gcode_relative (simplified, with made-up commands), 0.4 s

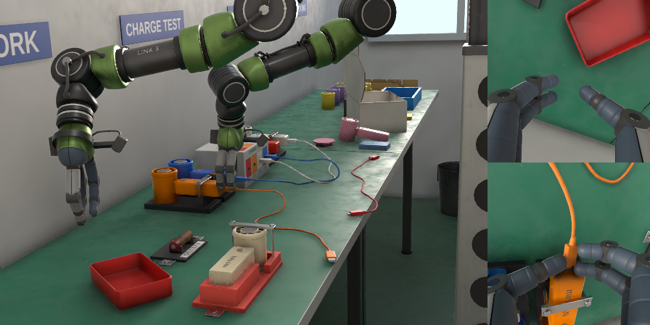R 429 18 847, -1 30 -95, -21 93 29, 8, tips 0 -10 128, 12 17 130, -12 12 131. L 534 410 917, -1 -1 -100, -34 94 0, 24, tips 0 21 146, 12 -20 146, -12 -21 147. Base. Camera -116 1325 1263, 35 -90 -24, -94 -35 -5

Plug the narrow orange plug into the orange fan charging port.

T1 G91 G1 X-27.4 Y4.0 Z-8.0 A-4.8 B0.0 C-0.1 S0.0
T1 M100 (thumb) 0.0 1.9 -1.2
T1 M100 (index) 0.0 -1.5 0.0
T1 M100 (middle) 0.0 -1.3 -0.2
T2 G91 G1 X1.3 Y-0.3 Z-0.6 A0.0 B0.1 C0.0 S24.5
M100 (base) 0.5 -0.1 0.0
